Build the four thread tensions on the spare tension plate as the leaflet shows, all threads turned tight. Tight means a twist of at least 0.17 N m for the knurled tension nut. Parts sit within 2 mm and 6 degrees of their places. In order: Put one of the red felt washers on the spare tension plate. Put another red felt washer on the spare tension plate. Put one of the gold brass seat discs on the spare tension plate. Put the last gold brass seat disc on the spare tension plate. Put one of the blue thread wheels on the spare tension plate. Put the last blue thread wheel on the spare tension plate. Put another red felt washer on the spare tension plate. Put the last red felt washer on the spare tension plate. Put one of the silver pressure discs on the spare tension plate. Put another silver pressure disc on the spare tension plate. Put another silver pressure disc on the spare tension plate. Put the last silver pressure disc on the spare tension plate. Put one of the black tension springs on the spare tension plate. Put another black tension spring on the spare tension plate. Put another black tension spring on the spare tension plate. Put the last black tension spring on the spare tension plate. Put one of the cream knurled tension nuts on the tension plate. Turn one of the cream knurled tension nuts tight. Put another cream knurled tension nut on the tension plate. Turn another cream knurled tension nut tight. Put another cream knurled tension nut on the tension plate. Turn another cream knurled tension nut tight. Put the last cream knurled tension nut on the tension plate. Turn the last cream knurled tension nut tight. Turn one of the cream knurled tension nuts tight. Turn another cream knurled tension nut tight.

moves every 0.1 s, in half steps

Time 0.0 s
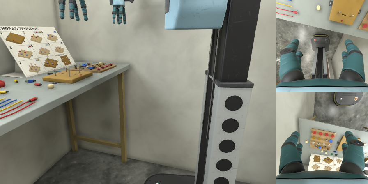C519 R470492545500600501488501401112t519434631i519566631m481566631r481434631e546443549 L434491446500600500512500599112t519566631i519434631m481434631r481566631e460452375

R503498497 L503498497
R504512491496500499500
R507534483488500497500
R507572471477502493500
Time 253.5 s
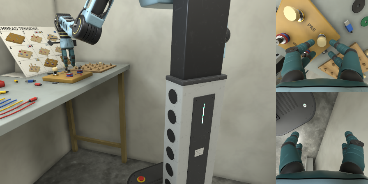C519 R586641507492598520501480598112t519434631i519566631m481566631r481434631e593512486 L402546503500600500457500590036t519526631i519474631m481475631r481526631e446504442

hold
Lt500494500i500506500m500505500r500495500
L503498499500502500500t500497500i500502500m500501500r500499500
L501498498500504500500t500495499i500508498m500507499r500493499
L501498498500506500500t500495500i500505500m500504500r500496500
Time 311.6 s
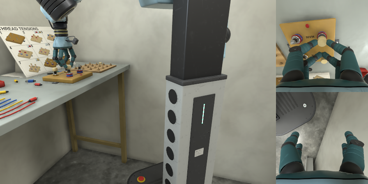C519 R586641507492598520501480598112t519434631i519566631m481566631r481434631e594512486 L407543477500600499449499414019t519517631i519482631m481494627r481507627e434481406

L519500516501640498500
L522500511501640498500
L523498507500642500500
L525498501500642500500
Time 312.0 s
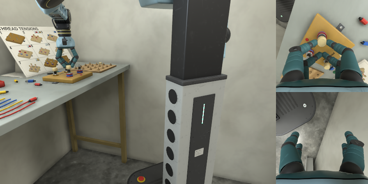C519 R586641507492598520501480598112t519434631i519566631m481566631r481434631e594512486 L410543479500600499402500483019t519517631i519482631m481494627r481507627e427472407

L525500497500642500500
L523500492501640498500e486462497
L522498487501640498500
L517498483501640498500
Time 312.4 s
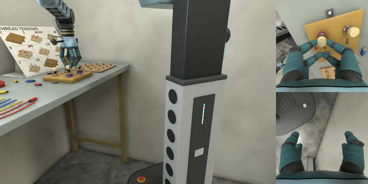C519 R586641507492598520501480598112t519434631i519566631m481566631r481434631e593512486 L414543478500600500423500563019t519517631i519482631m481494627r481507627e424464406

L514500482500634500500
L510500487500594500500
hold
L503498497500514500500
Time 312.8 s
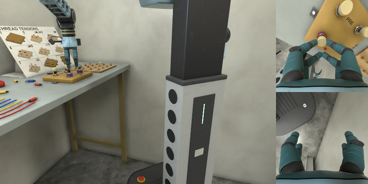C519 R586641507492598520501480598112t519434631i519566631m481566631r481434631e593512486 L416543476500600500474500596019t519517631i519482631m481494627r481507627e423461405

hold
hold
L502500501500496500500t500492497i500512495m500504498r500496498
L501500503500484500500t500497499i500504498m500501499r500499499
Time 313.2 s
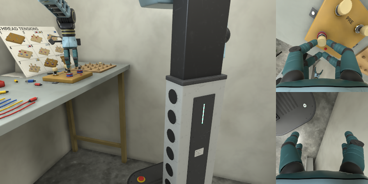C519 R586641507492598520501480598112t519434631i519566631m481566631r481434631e593512486 L416543476500600500474500597019t519517631i519482631m481494627r481507627e424461405

L499500508500446500500t500501500i500499500m500499500r500501500
L493498512500402500500t500503500i500497500m500497500r500503500
L490498515500372500500t500505500i500495500m500495500r500505500
L485498516500362500500t500507500i500493500m500487502r500512502
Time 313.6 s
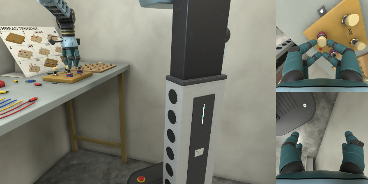C519 R586641507492598520501480598112t519434631i519566631m481566631r481434631e593512486 L415543478500600500432500574026t518521631i519479631m481491627r481510627e424464406

L482498512500360500500t500505500i500496500m500486503r500512503
L480500507500358500500t500502501m500488503r500511503
L480500503499358502500t500499500
L480500496499358502500t500499500i500501500m500496501r500504501
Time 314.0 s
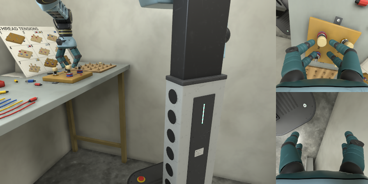C519 R586641507492598520501480598112t519434631i519566631m481566631r481434631e593512486 L411544479500600500400500497034t518525631i519475631m481478631r481522630e426471407

L481498493499358502500
L484498487502358501500
L487500484500360500500
L488500480500360500500r500501500
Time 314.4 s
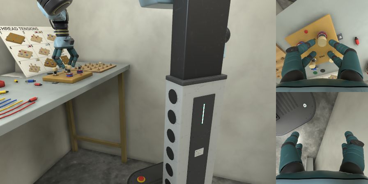C519 R586641507492598520501480598112t519434631i519566631m481566631r481434631e593512486 L408543477500600500438500422033t518524631i519476631m481476631r481524631e432479406

L493498480499360502500
L498498478499358502500
L505500476499358502500e559556504
L509500478500358500500
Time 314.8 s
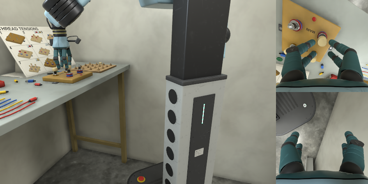C519 R586641507492598520501480598112t519434631i519566631m481566631r481434631e593512486 L406543474500600500519500402033t518524631i519476631m481476631r481525631e441488405

L513500479500360500500
L517500483500360500500
L520500487498358499500
L523498492498358499500
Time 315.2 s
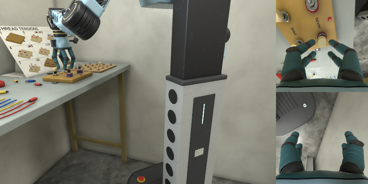C519 R586641507492598520501480598112t519434631i519566631m481566631r481434631e593512486 L409543470501600501587500451032t518524631i519476631m481476631r481525631e453498408

L525498497497358501500
L523500501499360502500
L524500505499360502500
L522500509500360500500
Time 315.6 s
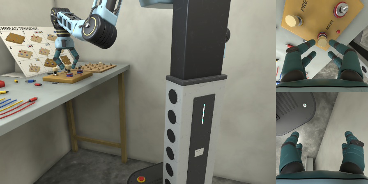C519 R586641507492598520501480598112t519434631i519566631m481566631r481434631e593512486 L413543470500600501594500534032t518524631i519476631m481476631r481525631e465506417

L520500514498358499500
L517500517498358499500
L513500520498360499500e551520589
L508498523497360501500e546512589
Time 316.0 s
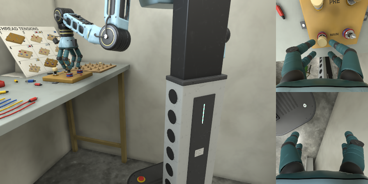C519 R586641507492598520501480598112t519434631i519566631m481566631r481434631e593512486 L416543473501600501535499594032t518524631i519476631m481476631r481525631e476512432

L501498524497360501500e539506593
L497500525497358501500e535498596
L491500522499358502500e529492595
L489500517499368502500e521488588
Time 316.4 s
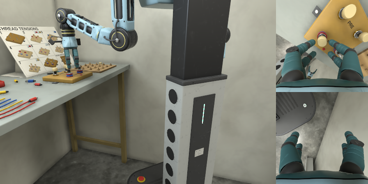C519 R586641507492598520501480598112t519434631i519566631m481566631r481434631e593512486 L416544477501600500451500587032t518524631i519476631m481476631r481525631e482512448

L491498512499408502500
hold
hold
hold
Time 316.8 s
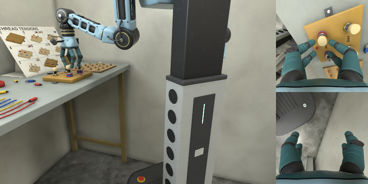C519 R586641507492598520501480598112t519434631i519566631m481566631r481434631e594512486 L415543478500600500421500561032t518524631i519476631m481476631r481525631e484511456

L499500497500500500500
hold
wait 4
L499498497
hold
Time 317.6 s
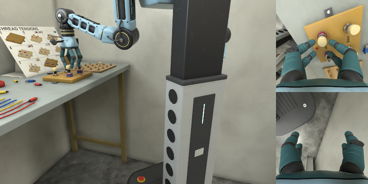C519 R586641507492598520501480598112t519434631i519566631m481566631r481434631e594512486 L414543478500600500421500561032t518524631i519476631m481476631r481525631e484511456

hold
L501500498
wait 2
L503500499500502500500t500490500i500510500m500505500r500490500
L503500499500504500500
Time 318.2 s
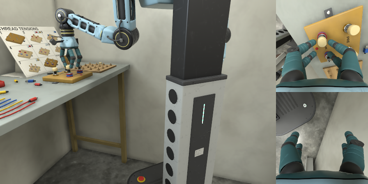C519 R586641507492598520501480598112t519434631i519566631m481566631r481434631e594512486 L414543478500600500421500561023t518520631i519480631m481478631r481520631e484511456

L503498499500504500500t500495500i500504500m500505500r500495500
L503498499500506500500t500501500i500499500m500505500r500496500
L503500497500510500500m500505500
L503500497500520500500t500497499i500502500m500501500r500499500
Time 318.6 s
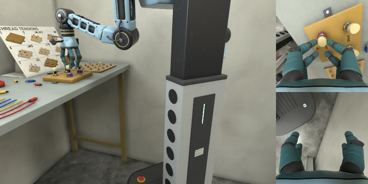C519 R586641507492598520501480598112t519434631i519566631m481566631r481434631e594512486 L414543478500600500424500565023t519520632i519480631m481484631r481515631e484511456

L507500492500558500500t500492498i500509498m500505498r500494498
L510498487500598500500t500489496i500514495m500511495r500488495e486510432
L511498478500628500500t500488495i500517493m500514494r500486493e476510409
L508500475500638500500t500489496i500517493m500510496r500490495e468506401
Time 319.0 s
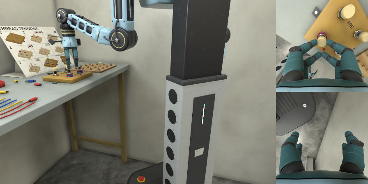C519 R586641507492598520501480598112t519434631i519566631m481566631r481434631e594512486 L416544476500600499472501596019t519517631i519482631m481493627r481505627e482512446

L504498474500640500500t500488496i500518493e464498402
L499498476501640498500r500495498e456492403
L494498476501640498500e449484407
L489498479501642498500
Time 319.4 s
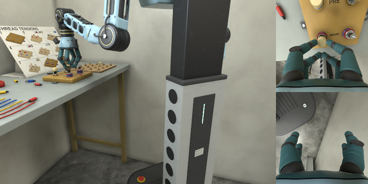C519 R586641507492598520501480598112t519434631i519566631m481566631r481434631e594512486 L415544472500600499554501584019t519517631i519482631m481493627r481505627e474511429

L486498481503642499500
L482498484501640498500
L478498489501640498500
L479498494500640500500
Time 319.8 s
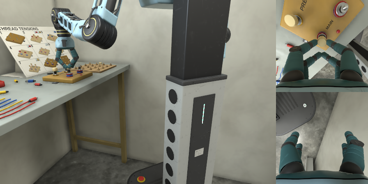C519 R586641507492598520501480598112t519434631i519566631m481566631r481434631e594512486 L412544470500600499599500514019t519517631i519482631m481493627r481505627e463506416

L477498499502642501500
L479500505503640499500
L479498509501640498500
L482498512500640500500
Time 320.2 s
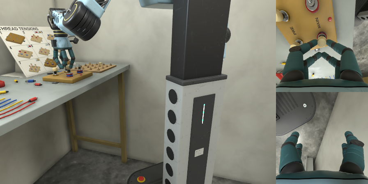C519 R586641507492598520501480598112t519434631i519566631m481566631r481434631e594512486 L408544471500600499575500434019t519517631i519482631m481493627r481505627e451497408

L487498516500642500500
L492498520502642501500
L496498522501642498500
L500498522501640498500
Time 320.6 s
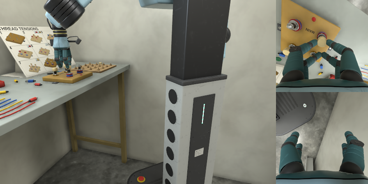C519 R586641507492598520501480598112t519434631i519566631m481566631r481434631e594512486 L407544474500600499499499400019t519517631i519482631m481493627r481505627e440488405

L505498521500640500500
L509498521502640501500
L514498519500640500500
L518498514501640498500
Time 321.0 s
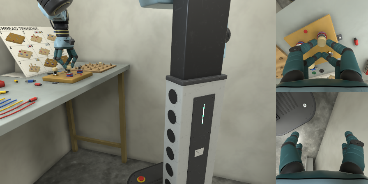C519 R586641507492598520501480598112t519434631i519566631m481566631r481434631e594512486 L408544478500600500424499435019t519517631i519482631m481493627r481505627e432478406

L522498511501640498500
L523498507501640498500
L525498501500640500500
L526498495500642500500
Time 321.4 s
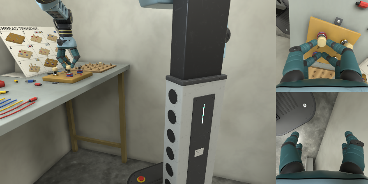C519 R586641507492598520501480598112t519434631i519566631m481566631r481434631e594512486 L412544479500600500401500515019t519517631i519482631m481493627r481505627e426469407

L525498491500642500500
L522498487500640500500
L519498484500640500500
L516498481500632500500
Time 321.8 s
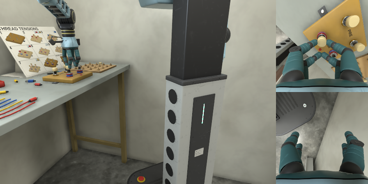C519 R586641507492598520501480598112t519434631i519566631m481566631r481434631e594512486 L415544477500600500447500585019t519517631i519482631m481493627r481505627e423462406

L510498485500592500500
L506498491500548500500
hold
hold
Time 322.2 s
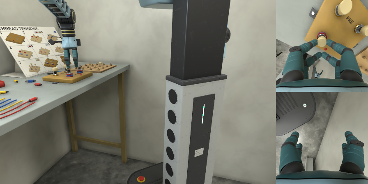C519 R586641507492598520501480598112t519434631i519566631m481566631r481434631e594512486 L416544476500600500476500597019t519517631i519482631m481493627r481505627e423460405

hold
L503498499500494500500t500491497i501513495m500504498r500496498
L502498501500484500500t500497499i500505498m500501499r500499499
L500498506500444500500t500501500i500499500m500499500r500501500
L495498513500402500500t500503500i500497500m500497500r500503500
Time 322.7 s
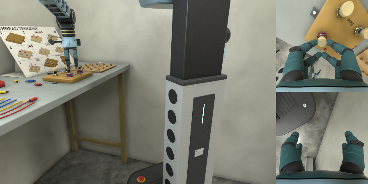C519 R586641507492598520501480598112t519434631i519566631m481566631r481434631e594512486 L416544476500600500464500593021t519519631i519482631m481492627r481506627e423461405

L490500515500372500500t500504500i500495500m500495501r500505501
L485500516500362500500t500506499i500492500m500489502r500513502
L480500512500358500500t500505500i500496500m500488503r500514503
L480498507500358500500t500502500m500490503r500512503
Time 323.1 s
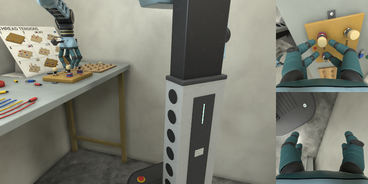C519 R586641507492598520501480598112t519434631i519566631m481566631r481434631e594512486 L413544479500600500408500539033t519525631i519475631m481483629r481516629e424466407

L480498501500358500500m500493502
L480498496500358500500r500504501
L481498493499358502500
L483500489499360502500
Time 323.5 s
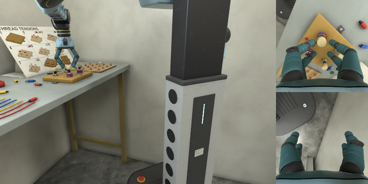C519 R586641507492598520501480598112t519434631i519566631m481566631r481434631e594512486 L409544478500600500411500455033t519525631i519475631m481477631r481523631e428474406

L486500486499360502500m500499500r500501500
L490500481500360500500e545554494
L494498478500358500500
L499498476500358500500
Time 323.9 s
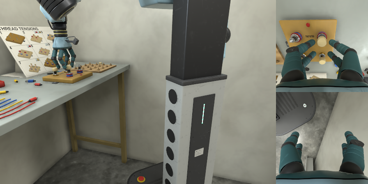C519 R586641507492598520501480598112t519434631i519566631m481566631r481434631e594512486 L407544476501600500476500403033t519525631i519475631m481476631r481524631e436483405

L503500475499358502500
L509500478499360502500
L513500479499360502500
L517500483500360500500
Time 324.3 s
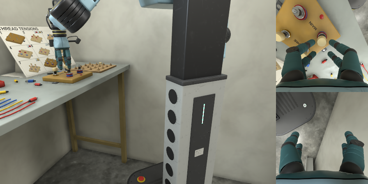C519 R586641507492598520501480598112t519434631i519566631m481566631r481434631e594512486 L407544471500600500558500419033t519525631i519475631m481476631r481524631e446492405

L520500487500358500500
L523498492498358499500
L526498495498358499500
L525500501498358499500
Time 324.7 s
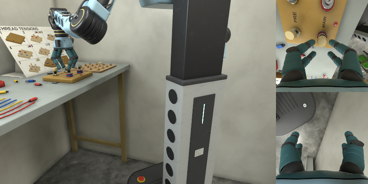C519 R586641507492598520501480598112t519434631i519566631m481566631r481434631e594512486 L411544469500600500600500492033t519525631i519475631m481476631r481524631e458502411

L524500505499360502500
L522500511499360502500
L520500514499360502500
L517500517498358499500
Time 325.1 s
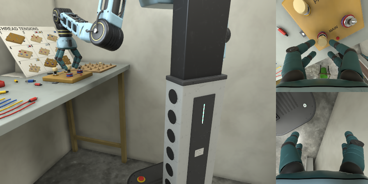C519 R586641507492598520501480598112t519434631i519566631m481566631r481434631e594512486 L415544471500600501571500570033t519525631i519475631m481476631r481524631e470509422

L513498522498358499500
L506498522498360499500e545514593
L503500525499360502500e541508592
L498500523499360502500e534500593
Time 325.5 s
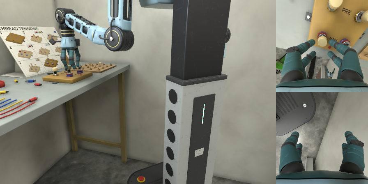C519 R586641507492598520501480598112t519434631i519566631m481566631r481434631e594512486 L416544475501600501493499600033t519525631i519475631m481476631r481524631e479512439

L492500520499358502500e529494595
L488498519497368501500e520488590
L490500513497408501500
L493500506497454501500
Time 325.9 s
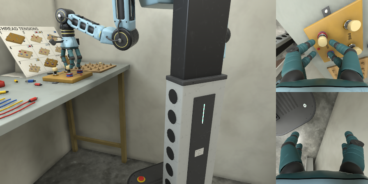C519 R586641507492598520501480598112t519434631i519566631m481566631r481434631e594512486 L415544478501600500425500566033t519525631i519475631m481476631r481524631e483511454

hold
L499498497
hold
Lt500494500i500506500m500506500r500495500
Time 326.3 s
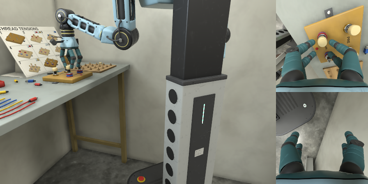C519 R586641507492598520501480598112t519434631i519566631m481566631r481434631e593512486 L414544478500600500421500561033t519525631i519475631m481476631r481524631e483511455

L500498500502502501500t500498500i500503500m500503500r500498500
L500498500502504501500t500495499i500508498m500508498r500492498
L501500498500504500500t500495500i500505500m500505500r500496500
L501500498500506500500
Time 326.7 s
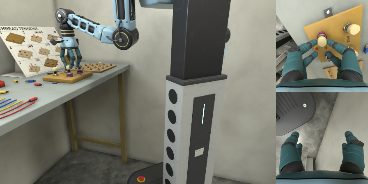C519 R586641507492598520501480598112t519434631i519566631m481566631r481434631e593512486 L414544478500600500422500562022t519520631i519481630m481482630r481518630e483511455

L503500497500510500500t500501500i500498500m500503501r500498501
L504500495500522500500i500498500r500497501
L508500490500560500500t500496499i500505499m500503499r500498500
L510500485500602500500t500491498i500512497m500508497r500493497e482510431
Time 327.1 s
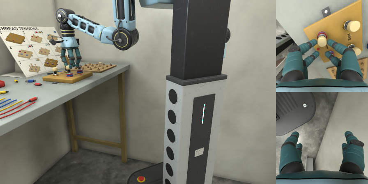C519 R586641507492598520501480598112t519434631i519566631m481566631r481434631e593512486 L415544478500600500432500573023t519520631i519480631m481485631r481516631e483511452

L510500480500632500500t500488496i500517494m500513494r500487494e472508407
L508500475501642498500t500489496i500517493m500512494e465504398
L503500475501646498500t500488496i500518493m500509496r500491496e458496400
L497498475501646498500m500505498r500495498e451488401
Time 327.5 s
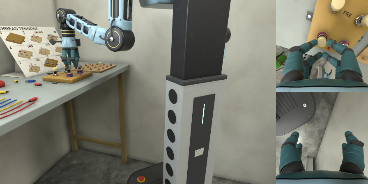C519 R586641507492598520501480598112t519434631i519566631m481566631r481434631e594512486 L416544474500600499507501600019t519518631i519482631m481494627r481507627e478512436

L492498476501646498500i500517494e446480403
L487500478501646498500e441472410
L484500481501646498500e436466417
L480500486501646498500e433458424
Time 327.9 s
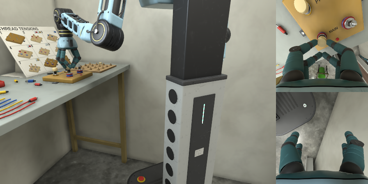C519 R586641507492598520501480598112t519434631i519566631m481566631r481434631e594512486 L414544471500600499582500557019t519517631i519482631m481494627r481507627e467508420

L478500491501646498500
L477500498501646498500
L478500502503646499500
L478498506502646501500
